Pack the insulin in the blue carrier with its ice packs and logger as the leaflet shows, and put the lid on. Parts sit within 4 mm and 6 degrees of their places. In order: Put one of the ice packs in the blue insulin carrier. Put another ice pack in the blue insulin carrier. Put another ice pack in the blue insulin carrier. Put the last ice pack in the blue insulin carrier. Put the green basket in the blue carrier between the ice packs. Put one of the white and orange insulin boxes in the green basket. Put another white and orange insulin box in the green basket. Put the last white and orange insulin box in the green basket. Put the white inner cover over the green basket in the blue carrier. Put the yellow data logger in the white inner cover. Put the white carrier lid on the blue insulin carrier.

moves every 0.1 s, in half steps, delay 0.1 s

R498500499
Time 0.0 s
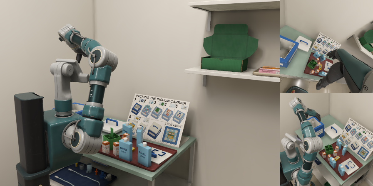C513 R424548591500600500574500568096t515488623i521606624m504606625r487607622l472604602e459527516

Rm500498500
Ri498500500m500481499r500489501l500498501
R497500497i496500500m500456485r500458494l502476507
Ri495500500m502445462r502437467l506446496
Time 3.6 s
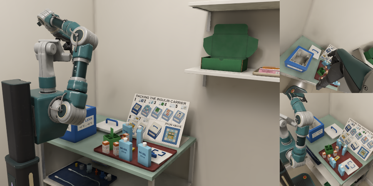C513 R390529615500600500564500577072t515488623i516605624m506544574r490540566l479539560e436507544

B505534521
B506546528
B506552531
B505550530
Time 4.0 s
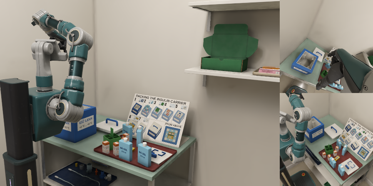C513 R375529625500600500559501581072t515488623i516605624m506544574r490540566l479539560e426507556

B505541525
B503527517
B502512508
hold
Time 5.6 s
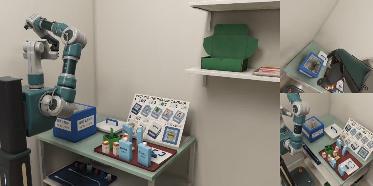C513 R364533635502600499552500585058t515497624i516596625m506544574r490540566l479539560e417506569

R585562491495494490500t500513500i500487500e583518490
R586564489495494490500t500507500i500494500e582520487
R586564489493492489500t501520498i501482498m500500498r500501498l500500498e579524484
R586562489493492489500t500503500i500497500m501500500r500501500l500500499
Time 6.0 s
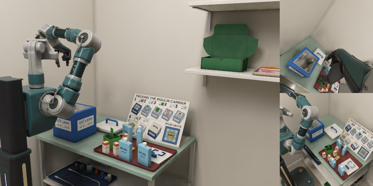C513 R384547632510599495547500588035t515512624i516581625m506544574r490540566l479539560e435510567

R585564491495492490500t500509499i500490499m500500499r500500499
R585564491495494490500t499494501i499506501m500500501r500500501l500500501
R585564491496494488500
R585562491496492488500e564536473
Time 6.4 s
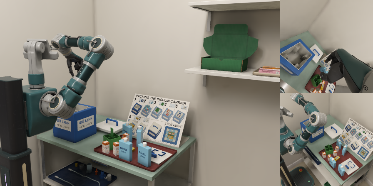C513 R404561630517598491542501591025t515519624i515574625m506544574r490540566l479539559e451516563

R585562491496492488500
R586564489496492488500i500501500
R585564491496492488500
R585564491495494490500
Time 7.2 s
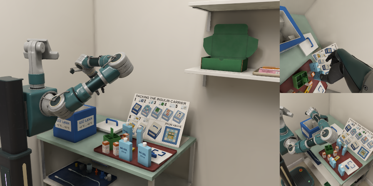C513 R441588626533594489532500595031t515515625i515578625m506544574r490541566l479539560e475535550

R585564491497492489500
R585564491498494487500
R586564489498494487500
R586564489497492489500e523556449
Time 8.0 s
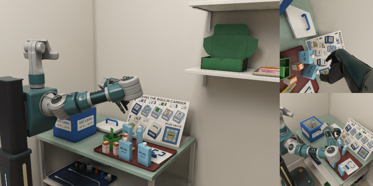C513 R479615622548587489522501598031t515515625i515578625m506544574r490541566l479539560e488559531

R575556489499494489500
R562546491501494490500
R549536493501494492500
R531524496
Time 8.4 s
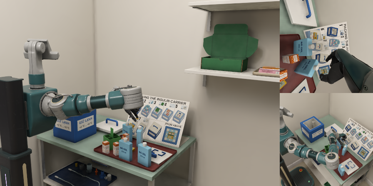C513 R495626620555583490518500598031t515515625i515578625m506544574r490541566l479539560e489569523

R520514498499498496500
R509506499
R505504497
hold
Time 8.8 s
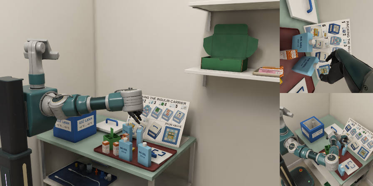C513 R499629620557582491516500599031t515515625i515578625m506544574r490541566l479539560e489571522

hold
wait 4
R496496501
hold
hold
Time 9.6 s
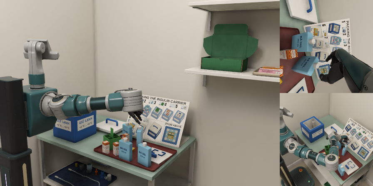C513 R499629619557582491516500599031t515515625i515578625m506544574r490541566l479539560e489571521

hold
R498512499t500506500i500495500
R497524501
R497534501i500495500
R498534499t500505500i500495500e503526503
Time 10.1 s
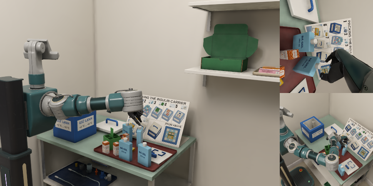C513 R499632620557582491516500599025t515519625i515574625m506544574r490541566l479539560e489572522

R496532499t500505500i500495500e503522497
R497526497t500505500i500495500
Rt500505500i500495500
R496504499t500505500i500495500
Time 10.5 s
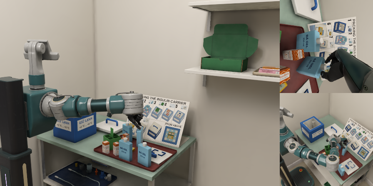C513 R499638620557582491516500599017t515525625i515569625m506544574r490541566l479539560e490575523

Rt500505500i500495500
Rt500505500i500495500
Rt500505500i500495500
Rt500502499i500498499
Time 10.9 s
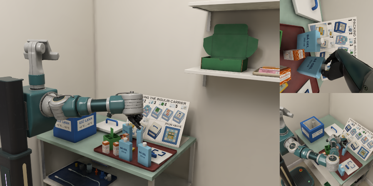C513 R499638620557582491516500599009t515530625i515564626m506544574r490541566l479539560e490575523

Rt501509497i501492497m500500499r500500499l500500499
Rt501516495i502485495m500500497r500500497l501500497
Rt502521493i503480493
Rt502520493m500500497r500500497
R498494499m500500497r500500497l501500498
R497482501t501514496i502487496m500500497l501500498
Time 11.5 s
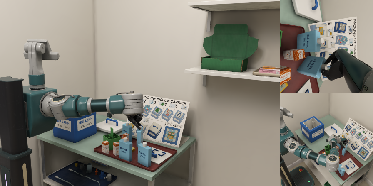C513 R499639620557582491516500599007t515531624i515562625m506544571r490540563l479539557e490575523

R496464501t500508498i501492498m500500497r500500497l500500498
R491442501t501510497i502489497m500500497r500500497l500500498
R489422503t500510497i501490497m500500497l500500498
R486404504500502500500t501512496i502488496m500500497r500501497l500501498
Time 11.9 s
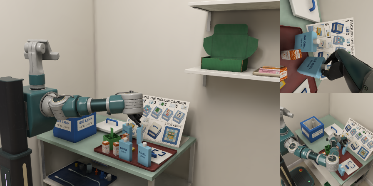C513 R499632620557582491516500599007t515531624i515563625m506544568r490540560l479539554e490574522

R479394506t500514496i502486496m500500497e495464503
R468392508500504500500t501516495i503484495l500501499e496456513
R456400513500506500500t501518494i503483494m500501498r499501499l500501499e496454526
R432424521500508500500t501520493i503481493e494450549
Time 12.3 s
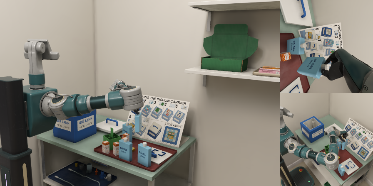C513 R496615620556582490517500599007t515531624i515562625m507544564r490541557l479540552e489567523

R410448529500510500500r499501499l500501499e491444571
R398462533500512500500r500501499e486444586
R394468532498512499500e478442592
R395470530498512499500e468442595
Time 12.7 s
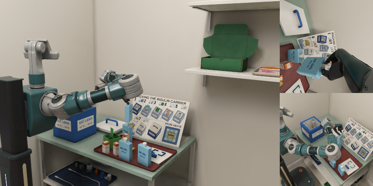C513 R482600625556582487523500597007t515531624i516562625m507545563r490542556l478541551e487556537

R395470530500512500500e460444594
R394472532500512500500e453448596
R394474532500512500500e445452595
R394474532500512500500e438456591
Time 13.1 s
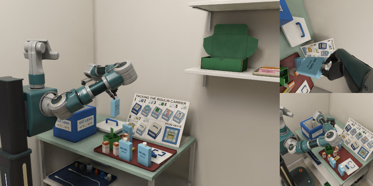C513 R458594633554582481532500595007t515532624i516562625m507545563r490542556l478542551e479544557

R395474530500512500500e430458584
R395472530500512500500e413444572
R395474530500512500500e396434558
R394474532500512500500e390440552
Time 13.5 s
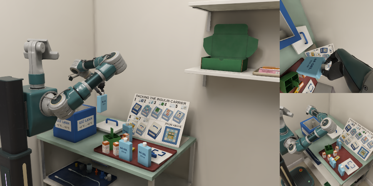C513 R436589639552582477541500591007t515532624i516562625m507545563r490542556l478542551e463533575

R397478531500512500500e399464555
R404484529500510500500e412486555
R413496526500510500500e424500551
R430504521500508500500
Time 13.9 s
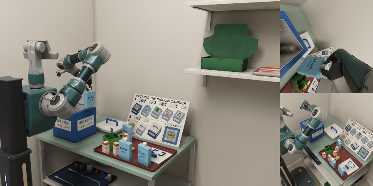C513 R415585646550582472548500588007t515532624i516562625m507545563r490542556l478542551e442525586

R444510515500506500500e459518541
R461510508e480524535
R475506506502502501500e491522527
R484502503e497518520
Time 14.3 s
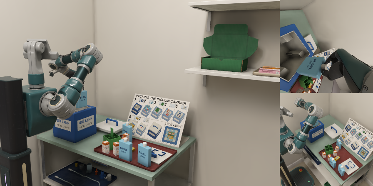C513 R403587649549582470552500585007t515532624i516562625m507545563r490542556l478542551e432528595

R489500501500502500500e499516515
Re501512509
R496500499
hold
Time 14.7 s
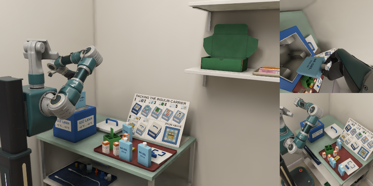C513 R401587650548582469553500585007t515532624i516562625m507545563r490542556l478542551e432531598

hold
hold
hold
hold
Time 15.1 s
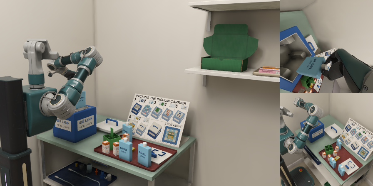C513 R401587650548582469553500585007t515532624i516562625m507545563r490542556l478542551e432531598

R501498496
hold
hold
hold
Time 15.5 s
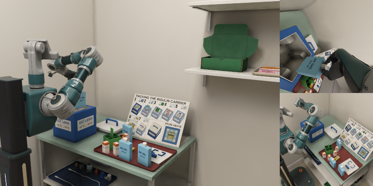C513 R401587650548582469553500585007t515532624i516562625m507545563r490542556l478542551e432531598

R496514501503500499500
R497532501505498497500
R497552501
R498562499e513546532
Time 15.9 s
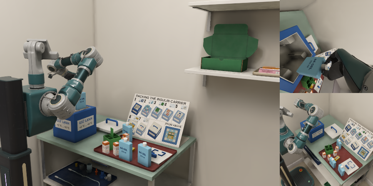C513 R401591650549582471553499585007t515532624i516562625m507545563r490542556l478542551e432532599

R499568497e516554535
R501570498e516562535
R501570496e515564532
R499570496e515572532
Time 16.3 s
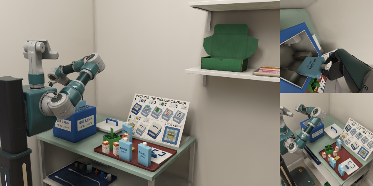C513 R401605650550582471553498585007t515532624i516562625m507545563r490542556l478542551e435542605

R497566497e511570529
R496562499e507560523
R498560499e506564521
R499558497e509568518
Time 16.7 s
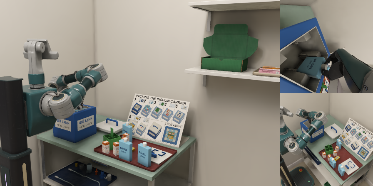C513 R401619650549582471553498585007t515532624i516562625m507545563r490542556l478542551e438556611

R499552497e506562515
R499542497e508548509
R499530497
R499522497
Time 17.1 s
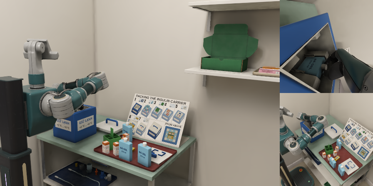C513 R401630650549582471553498585007t515532624i516562625m507545563r490542556l478542551e439568614

R498512499
hold
hold
R499502497t501514496i502485495
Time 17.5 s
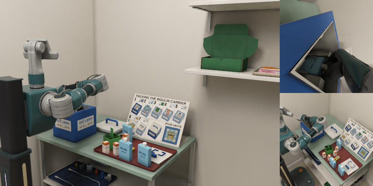C513 R401633650549582471553498585007t515531624i515562625m507545563r490542556l478542551e439570615

Rt501505499i501495499
Rt500499500i500501500
Rt500499500i500501500
Rt500498500i500502500
Rt500498500i500502500
Rt501494500i500505500m500500502r500499501l500499501
Rt501494500m500501504r500497503
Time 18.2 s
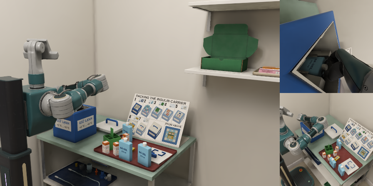C513 R401633650549582471552498585011t514529624i515565626m507545563r490542556l478542551e439571615

Rt501494500m500500506r500498506l501498505
Rt501496500m500500506l501499504
R500496500t501497500l501498504
R500478500m500498505r500500502l500500504
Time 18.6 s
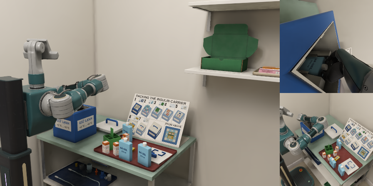C513 R401633650549582471552498585019t515523624i515570626m507545569r490540562l479540555e439571615

R499456497t501500500m500499504r500500502l500500504e500470494
R501430498t500502500m500499503r500500502e503446486
R507412498500496500500r500500502e508432477
R523408493500488500500r500500502e527430465
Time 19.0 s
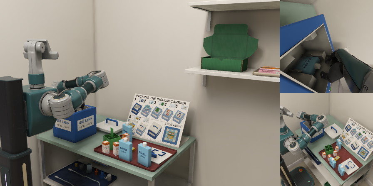C513 R402623650550582472552498585019t516523624i515570626m507544574r490540564l478539559e439565613

R542422489500480500500e541418446
R565460484500472500500e555418430
R578496480498466499500e576450424
R587518479498462499500e594488422
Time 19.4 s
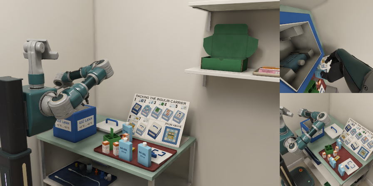C513 R412611648554582480538498593018t515524624i515570626m507544574r490540566l478539560e447548603

R587522479500460500500
R587522479500460500500
R585524478500460500500e601542399
R585524480500460500500
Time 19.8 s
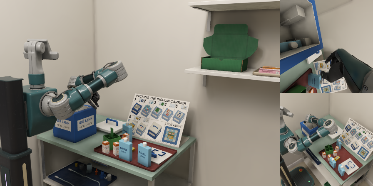C513 R431615644557582495510499600018t515524624i515570626m507544574r490540566l478539560e467548585

R587526480498462499500
R587524479498462499500
R587524479500460500500
R587524479500460500500e540548362
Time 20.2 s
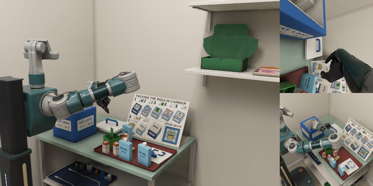C513 R450620641556582511482500598018t515524624i515570626m507544574r490540566l478539560e484558560

R587526480500460500500e522538372
R584524482500462500500e510536387
R580524482500464500500
R566520484501470498500
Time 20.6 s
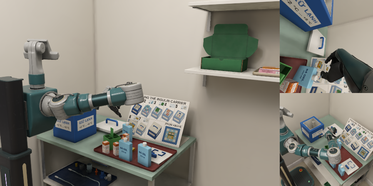C513 R468626637551582526455500589018t515524624i515570626m507544574r490540566l478539560e490567534

R550514489501476498500
R534508492500484500500e499520472
R523506495500490500500e499520483
R512504496500494500500
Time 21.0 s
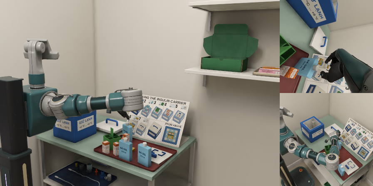C513 R478629635547582534442500581018t515524624i515570626m507544574r490540566l478539560e490571523

R505502497500496500500
hold
hold
hold
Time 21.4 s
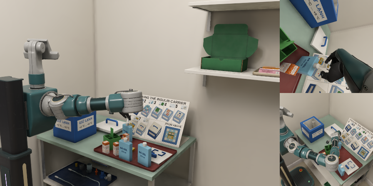C513 R479629635546582535440499580018t515524624i515570626m507544574r490540566l478539560e489573521

hold
hold
R494500500
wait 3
R496510499t500498500i500502499
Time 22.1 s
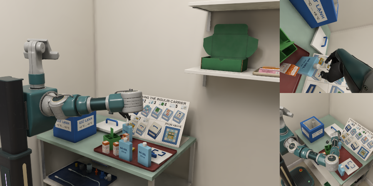C513 R479629635546582535440499580018t515524624i515570626m507544574r490540566l478539560e490573522

R496522499499498497500
R496530499i500502500
R497532501
R498530499
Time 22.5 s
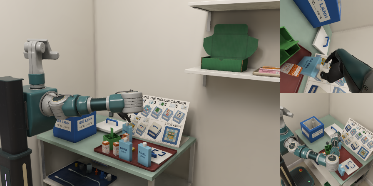C513 R479634635546582535439501579021t515522624i515572625m507544574r490540566l478539560e490574522

R496524499
R496512499
R496504499
hold
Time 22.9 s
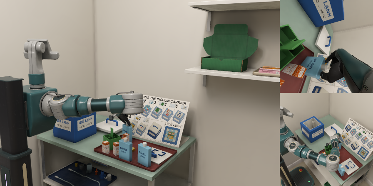C513 R479638635546582535439501579021t515522624i515572625m507544574r490540566l478539560e490575523

hold
Rt500505500i500495500
hold
Ri500495500
Rt500504500i500495500
Ri500495500
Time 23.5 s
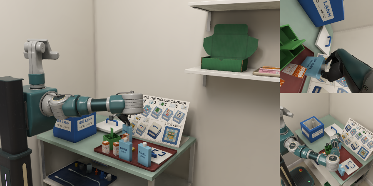C513 R479638635546582535439501579014t515526624i515567626m507544574r490540566l478539560e490575523

Rt500503500i500495500
Rt499504500i500494500
Rt499499500i500494500
Rt500506499i501493498l501500499
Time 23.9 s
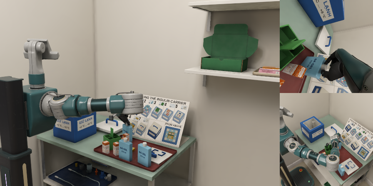C513 R479638635546582535439501579010t515529624i515563626m507544574r490540566l478539560e490575523

Rt501514496i502486495m500500497r500500497l501500497
Rt502522493i503482492
Rm500500497r500500497
R496490499t502522493i503481493m500500497r500500497l500500498
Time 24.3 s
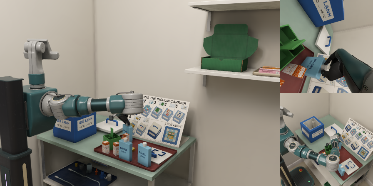C513 R479638635546582535439500579008t515529624i516560625m507544572r490540563l479539557e490575523

R496474501m500500497l501500498
R496448501t502521493m500500497r500500497l501501498
R496426501i504480492m500500497r500500497l500501498
R491406501e494472494
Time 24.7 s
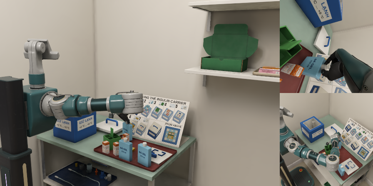C513 R479635635546582535439501579007t515530624i515561626m507544569r490540561l479539555e490574522

R479394506500498500500m500500497r500501497l500500498e493464502
R464392513500496500500e494460511
R449398519500494500500m500500497l500501498e494458523
R434408526500492500500e494454536
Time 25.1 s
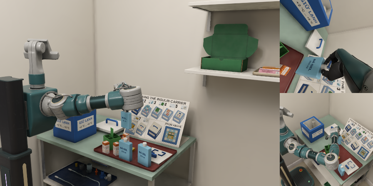C513 R475613636546582536438500579007t515530624i518560626m507544565r490541557l479540553e489567522

R422420531500490500500m500501498r499501499e491450546
R415430533500490500500e487446551
R411434533500490500500
R408436535500490500500t503520493r500502499
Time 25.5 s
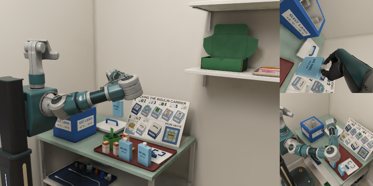C513 R461597643543582538433500574007t515530624i518560626m507545563r490541556l478541551e487556531

R408438535500488500500
R408440537500488500500e473452561
R406442536502488501500e467450561
R401456537502488501500e464456564
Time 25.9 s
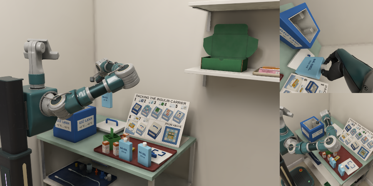C513 R442584650540582541427501569007t516530624i518560626m507545563r490543556l478541551e482546545

R399476538500488500500e462464570
R396490541500486500500e459468573
R393496542500486500500e454472575
R398502540502486501500t503520493e455480571
